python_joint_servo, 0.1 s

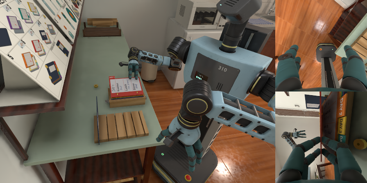R joints -43 16 63 123 -59 91 -77, 269 -370 900, 63 73 -26, -13 -22 -97, 0, tips 19 -6 130, 19 6 131, -19 6 131, -19 -6 131. L joints 99 30 -82 87 -83 103 -32, 500 114 982, 0 0 -100, 0 -100 0, 112, tips 19 66 131, 19 -66 131, -19 -66 131, -19 66 131. Torso joints 602. Base. Camera 816 231 1449, -55 -56 -62, -74 67 6
right.servo_j([-0.756, 0.272, 1.107, 2.138, -1.023, 1.581, -1.343])
right.gripper.move(0.000)
right.move_thumb(0.019, -0.006, 0.130)
right.move_index(0.019, 0.006, 0.131)
right.move_middle(-0.019, 0.006, 0.131)
right.move_ring(-0.019, -0.006, 0.131)
left.servo_j([1.720, 0.526, -1.427, 1.512, -1.452, 1.797, -0.563])
left.gripper.move(0.112)
left.move_thumb(0.019, 0.066, 0.131)
left.move_index(0.019, -0.066, 0.131)
left.move_middle(-0.019, -0.066, 0.131)
left.move_ring(-0.019, 0.066, 0.131)
torso.move(0.602)
base.move(0.000, 0.000, 0.000)

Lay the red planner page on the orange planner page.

right.servo_j([-0.773, 0.284, 1.116, 2.164, -1.039, 1.565, -1.328])
right.move_thumb(0.019, 0.013, 0.120)
right.move_index(0.019, -0.023, 0.111)
right.move_middle(-0.019, -0.022, 0.111)
right.move_ring(-0.019, 0.023, 0.110)
left.servo_j([1.719, 0.526, -1.428, 1.512, -1.453, 1.795, -0.563])
